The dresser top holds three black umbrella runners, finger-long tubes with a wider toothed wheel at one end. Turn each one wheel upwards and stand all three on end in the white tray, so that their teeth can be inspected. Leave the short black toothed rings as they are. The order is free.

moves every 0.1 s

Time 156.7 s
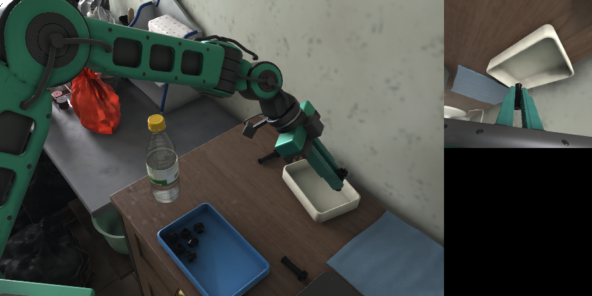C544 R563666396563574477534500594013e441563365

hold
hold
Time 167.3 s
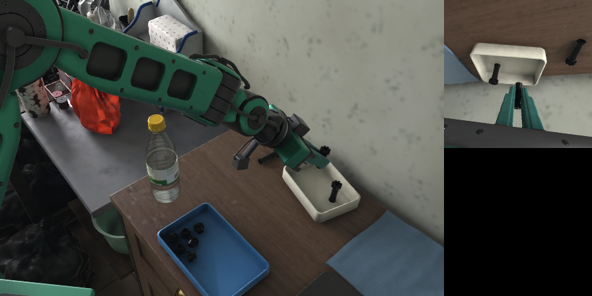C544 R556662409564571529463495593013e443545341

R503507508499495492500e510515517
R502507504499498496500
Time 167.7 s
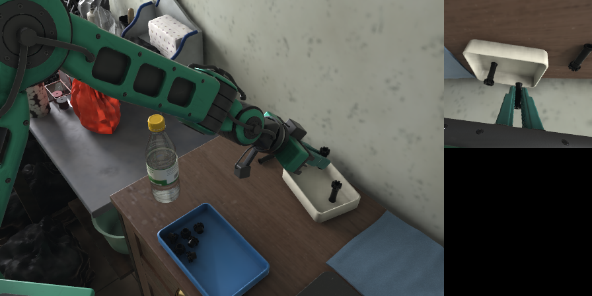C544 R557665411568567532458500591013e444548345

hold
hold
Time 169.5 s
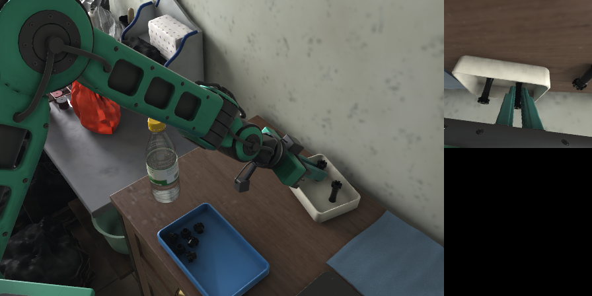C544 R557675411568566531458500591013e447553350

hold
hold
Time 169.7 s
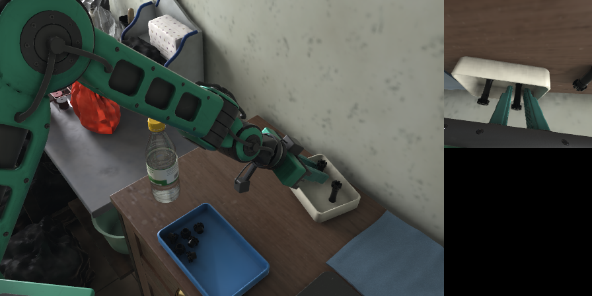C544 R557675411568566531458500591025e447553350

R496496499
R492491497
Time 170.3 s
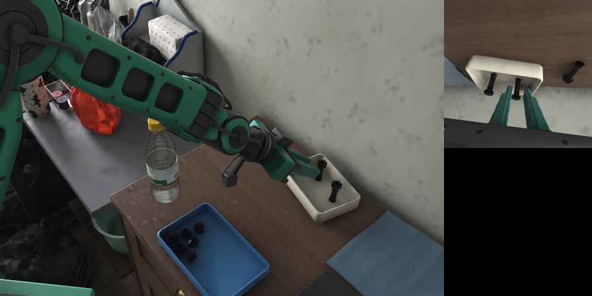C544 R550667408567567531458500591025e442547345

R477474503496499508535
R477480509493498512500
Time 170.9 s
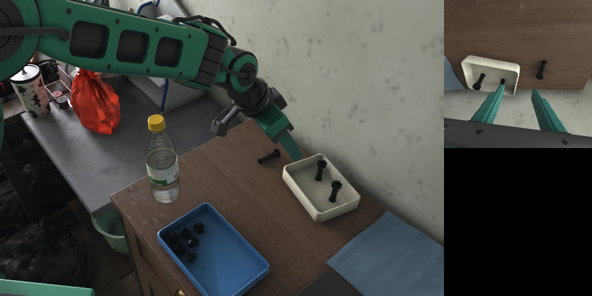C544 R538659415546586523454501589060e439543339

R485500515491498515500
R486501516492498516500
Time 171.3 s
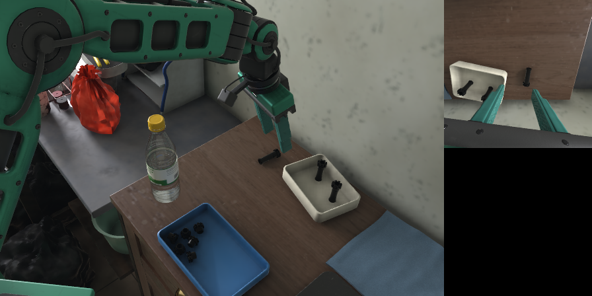C544 R532659422525596512452501587060e446549345

R489508513493498514500
R493510510494499512500
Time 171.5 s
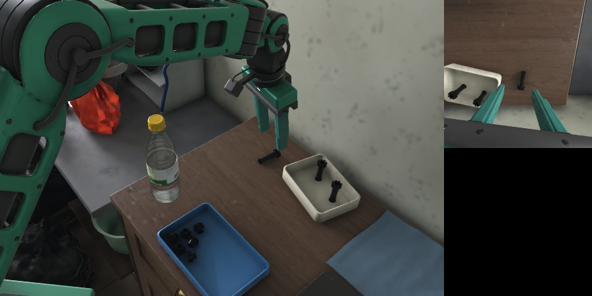C544 R530661425515599507450501587060e452554349

R494509507495499509500
R496509504497499506500
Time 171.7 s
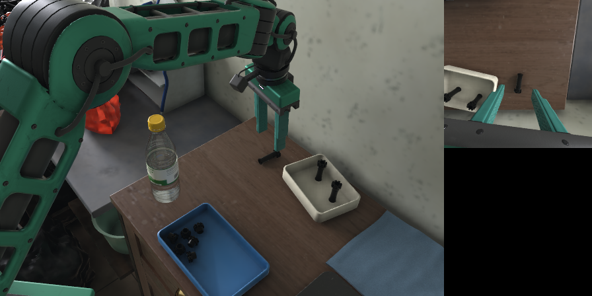C544 R529663426508600504450501586060e456559351

R498506501499500504500
hold
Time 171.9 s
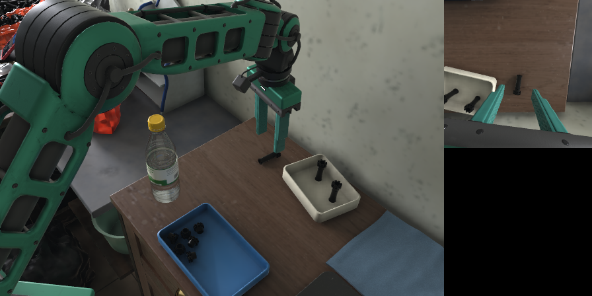C544 R529665426504600502450500586060e458561352

R499500501500500500500
hold
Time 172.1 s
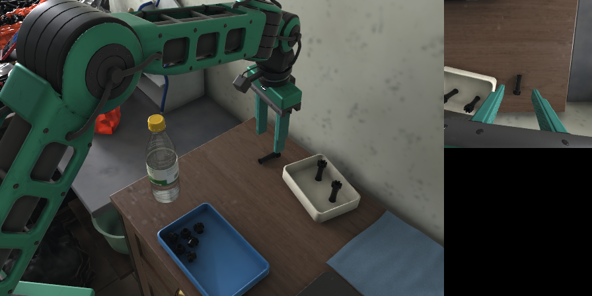C544 R529665427504600502449500586060e459561352

hold
R499507500500500500478
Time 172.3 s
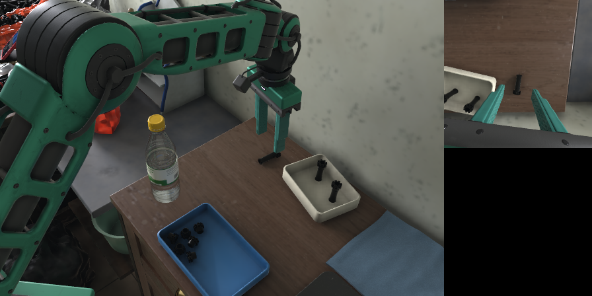C544 R529665427504600503449500586060e459561352

R499516500
R500527500
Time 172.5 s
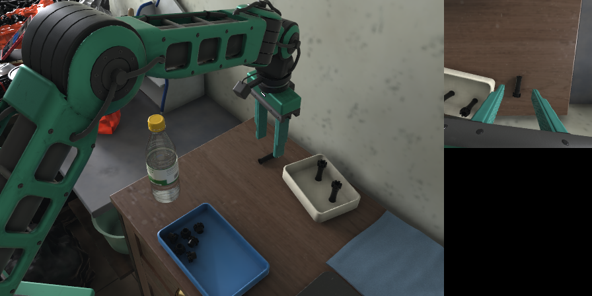C544 R529669427504600502449500586060e459562353

R500530501
R500527501
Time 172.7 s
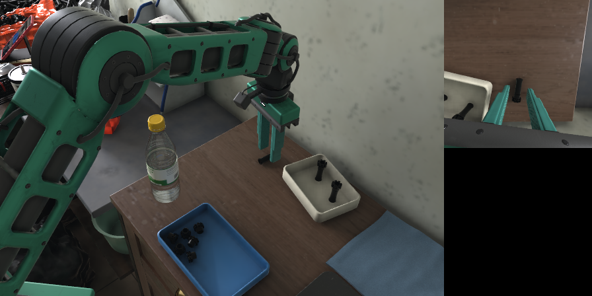C544 R529677427504600502449500586038e461564355

R499517500
R499508500
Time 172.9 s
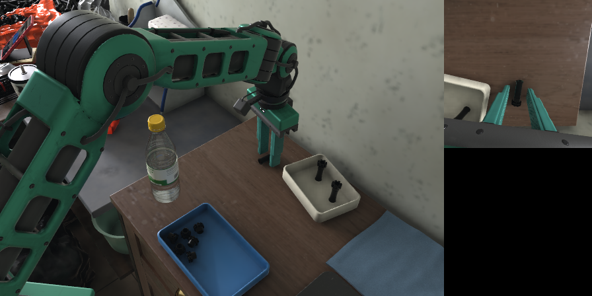C544 R530679427504600502449500586038e461566355

R499505500
hold
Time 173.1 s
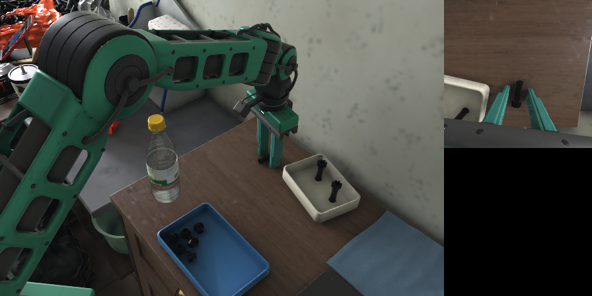C544 R530681427504600502449500586038e462566356

hold
R499500500500499500462
hold
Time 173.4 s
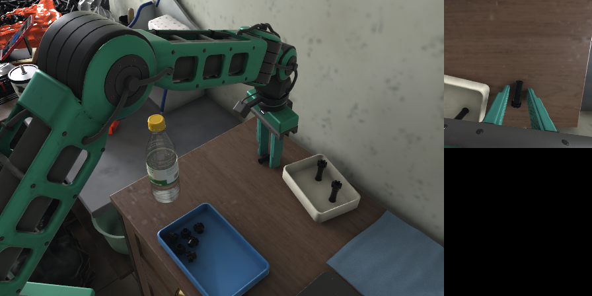C544 R530681427504600502449500586038e462566356

hold
hold
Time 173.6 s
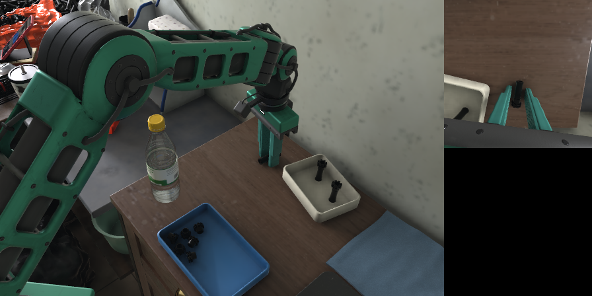C544 R530681427504600502449500586014e462566356

hold
hold
hold
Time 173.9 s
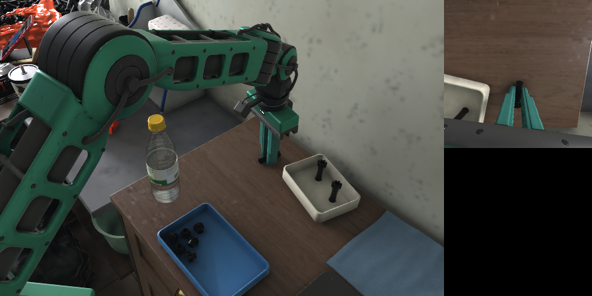C544 R530681427504600502449500586013e462566356

hold
R496493499500503500500
R493486497500506500500
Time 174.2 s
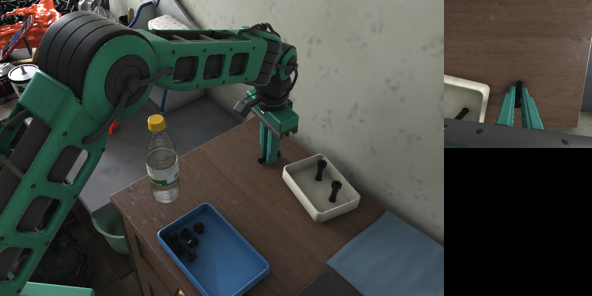C544 R529680427504600502450500587013e461566355

R490485496500511499500
R488489495500515500500
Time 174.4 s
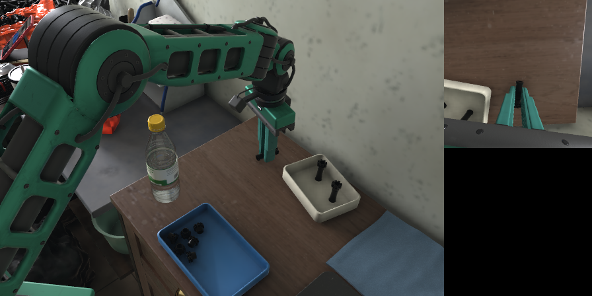C544 R527677426504600502457500590013e460563354

R487493494500517500500
R488495494500518500500
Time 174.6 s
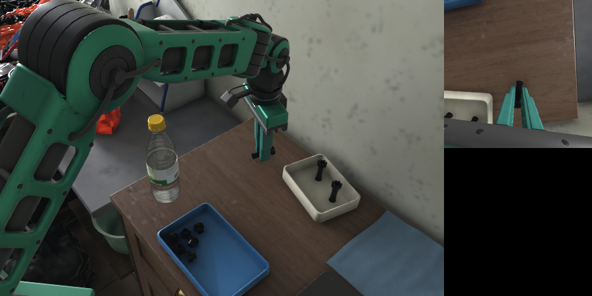C544 R525675425505600502469500595013e459561352

R487496495499519500500
R487498495499519500500
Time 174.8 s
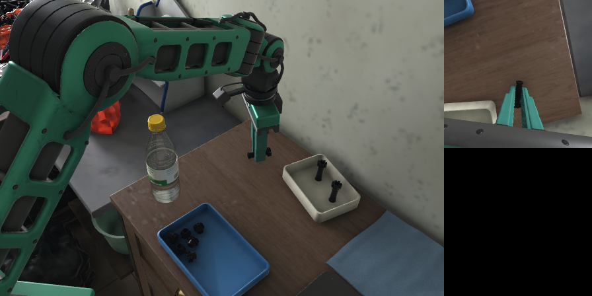C544 R522675424505600501482500598013e458559351

R488499495500518500500
R488500494500518500500e504501498
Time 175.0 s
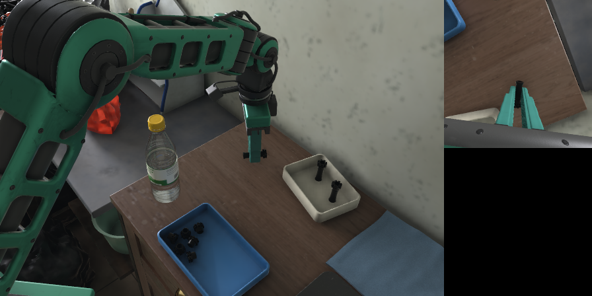C544 R520675423505600500493500600013e457558350

R488500494500518500500
R487501495500518500500
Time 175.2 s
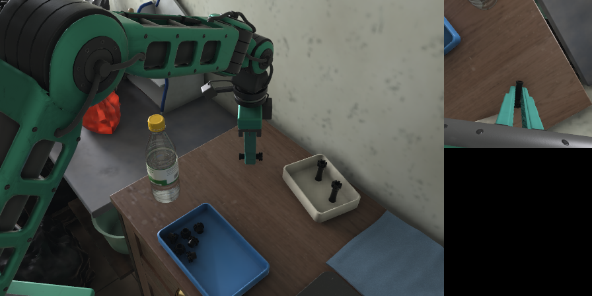C544 R517675422505600499509500600013e455557350

R489502495500518500500
R488503495500518500500
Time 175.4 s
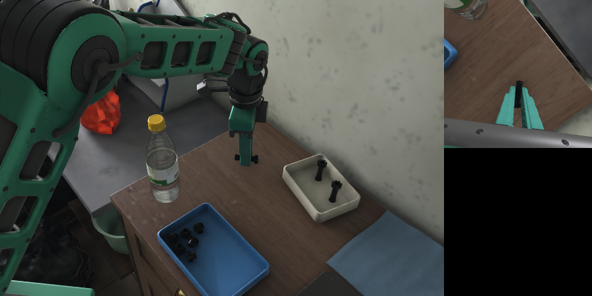C544 R515676420505600499523500597013e455556348

R488504495500518500500
R488506495500518500500
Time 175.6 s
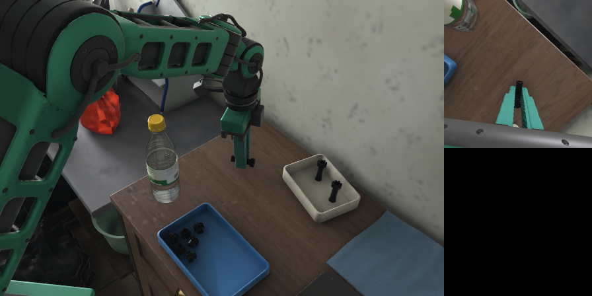C544 R513676419505600498533500594013e455555347

R490507496500513500500
R493507497500508500500
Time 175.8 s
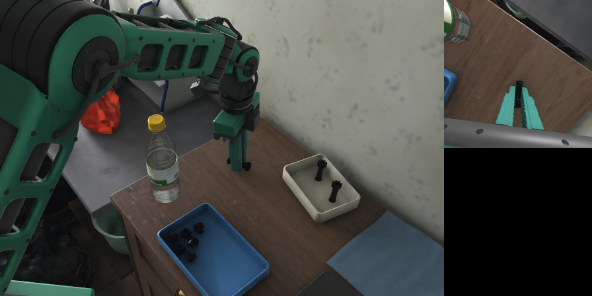C544 R511678419504600498545500589013e456555347

R496506499500504500500
R497506499500502500531
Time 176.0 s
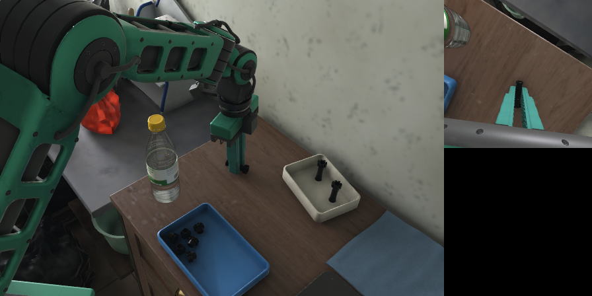C544 R510680418504600498549500587013e456555347

hold
hold
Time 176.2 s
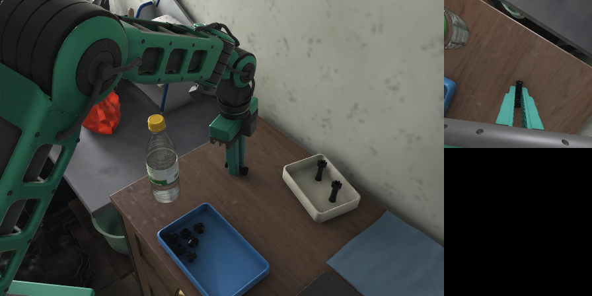C544 R510681418504600498550500587013e456555347

hold
hold
hold
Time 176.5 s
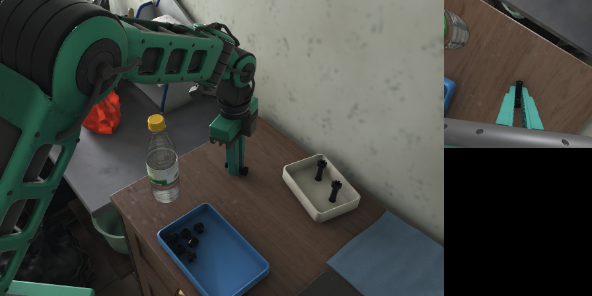C544 R510681418504600498550500587013e456555347

hold
hold
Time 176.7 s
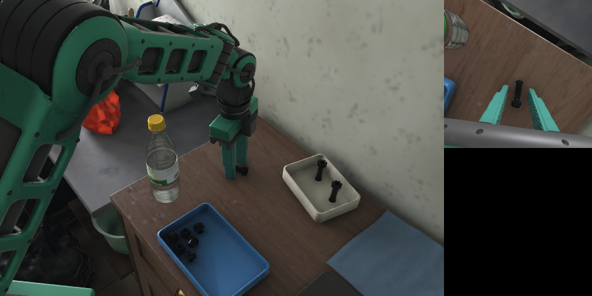C544 R510681418504600498550500587044e456555347

hold
R499496500502500504500
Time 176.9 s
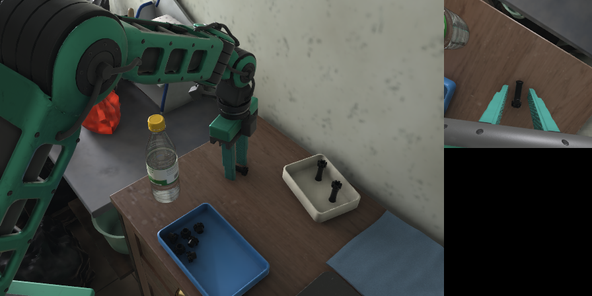C544 R510681418504600498550500587044e456555347

R498492500504500508500
R499491500506500512500
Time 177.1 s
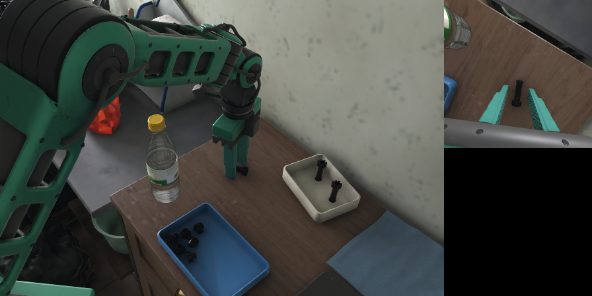C544 R510679418499600500550500587044e459555344

R497492502508500514500
R498494501509500516500
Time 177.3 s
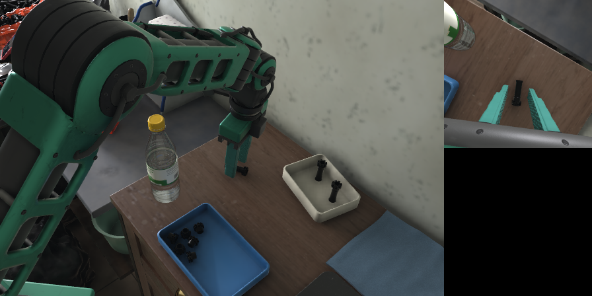C544 R509678418489599506550500587044e465556339

R497493501509500517500
R499495500510500517500
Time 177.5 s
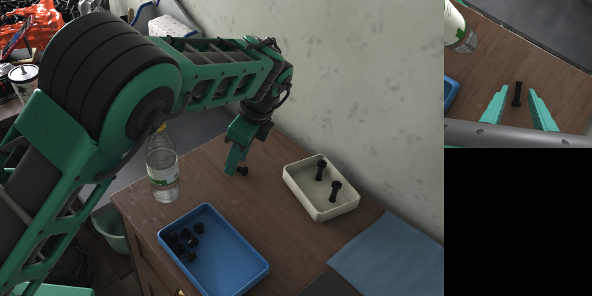C544 R509677418477597512550501587044e473558334

R497495501510500516500
R497497501509500516500
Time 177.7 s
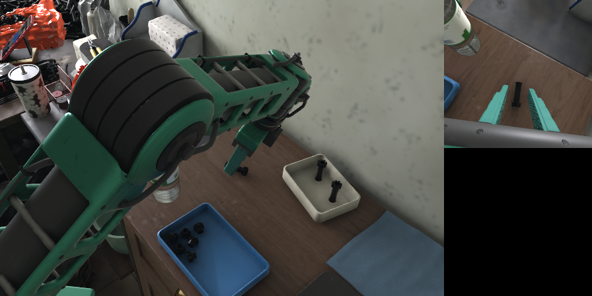C544 R509676419469594518550500587044e481562328

R498498501509500516500
R499499500508500514500
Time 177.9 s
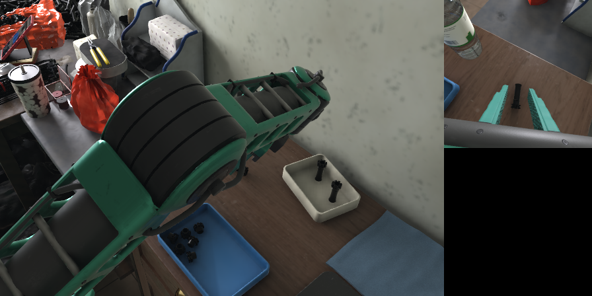C544 R508676419457587525549500587044e489567323

R499500500506500511500
R498500501504500507500
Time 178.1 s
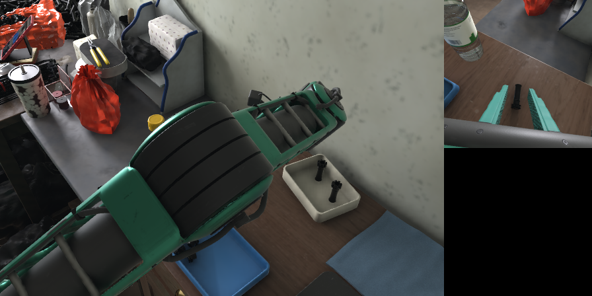C544 R508676419450582529549500587044e494572319

hold
hold
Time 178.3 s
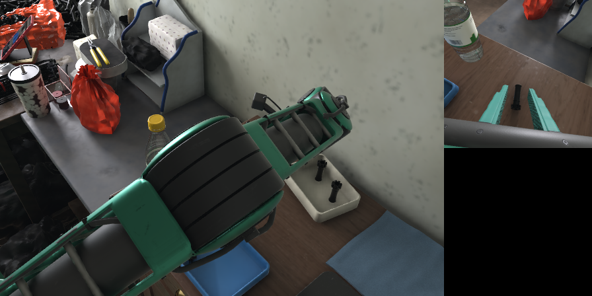C544 R508676419448580530549500587044e496574318

hold
R499505500500500500494
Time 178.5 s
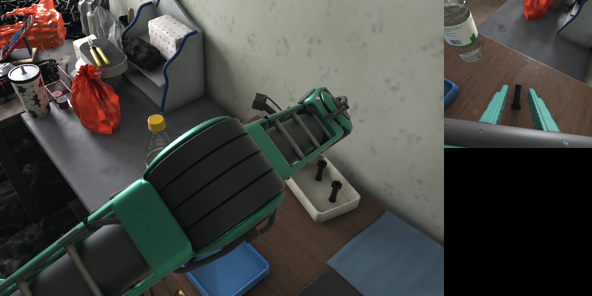C544 R508676419448580530550500587044e496574318

R499509500
R498508500
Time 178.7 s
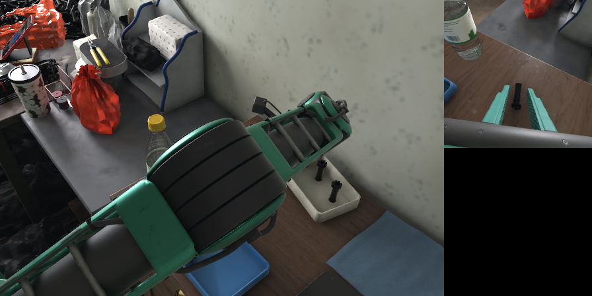C544 R508678419448580530549500587038e497575318

R498503500
R498501500
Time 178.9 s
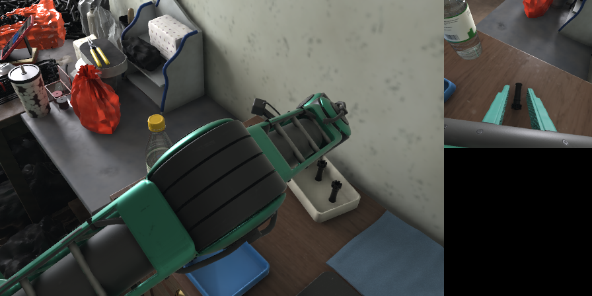C544 R508679419448580530549500587038e497575319

R499500500500500500462
hold
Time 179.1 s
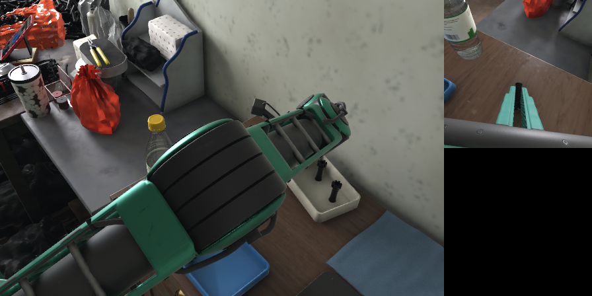C544 R508679419448580530550500587013e497575319

hold
hold
hold
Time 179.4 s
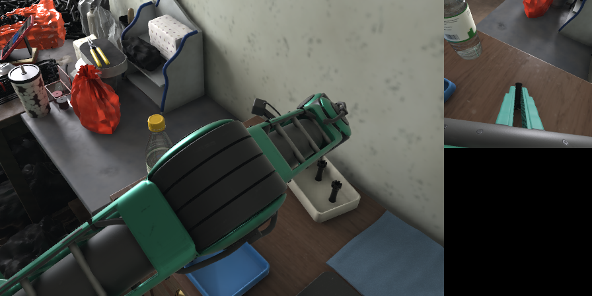C544 R508679419447580530549500587013e497576319

hold
R501490499
R504479498500499498500
